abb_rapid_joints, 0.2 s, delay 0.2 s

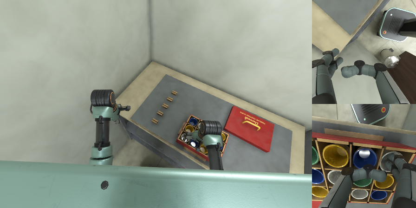R joints -16 -3 110 -2 -92 -71, 333 -222 918, 2 1 -100, 34 94 2, 18, tips 0 25 98, 12 62 146, -12 59 146. L joints -2 -6 118 -7 -112 7, 403 215 1038, 7 0 -100, -98 -18 -7, 20, tips 0 -25 99, 12 -66 146, -12 -59 147. Torso joints 931. Base. Camera 120 3 1678, 52 2 -85, 4 -100 0
T_ROB_R: MoveAbsJ [-16.3,-3.1,109.6,-2.2,-92.0,-71.1], vmax, fine, tool0;
T_ROB_R: g_MoveTo 18.3;
T_ROB_R: Set_thumb [0.0,25.3,98.4];
T_ROB_R: Set_index [11.5,62.1,146.4];
T_ROB_R: Set_middle [-11.5,59.2,146.4];
T_ROB_L: MoveAbsJ [-2.1,-6.3,118.2,-6.7,-111.8,7.1], vmax, fine, tool0;
T_ROB_L: g_MoveTo 20.0;
T_ROB_L: Set_thumb [0.0,-25.4,98.5];
T_ROB_L: Set_index [11.5,-65.7,146.1];
T_ROB_L: Set_middle [-11.5,-59.2,146.6];
Set_torso [931.0];
Set_base [0.0,0.0,0.0];

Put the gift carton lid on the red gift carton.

T_ROB_R: MoveAbsJ [-14.5,2.8,117.2,3.5,-101.2,-68.1], vmax, fine, tool0;
T_ROB_R: g_MoveTo 51.8;
T_ROB_R: Set_thumb [0.0,-24.6,145.0];
T_ROB_R: Set_index [11.5,43.9,146.4];
T_ROB_R: Set_middle [-11.5,43.0,146.4];
T_ROB_L: MoveAbsJ [-2.1,-6.6,118.1,-7.0,-111.8,7.0], vmax, fine, tool0;
T_ROB_L: g_MoveTo 18.9;
T_ROB_L: Set_thumb [0.0,-26.6,100.8];
T_ROB_L: Set_index [11.5,-65.3,146.1];
T_ROB_L: Set_middle [-11.5,-59.0,146.7];
Set_base [-0.2,0.0,0.0];
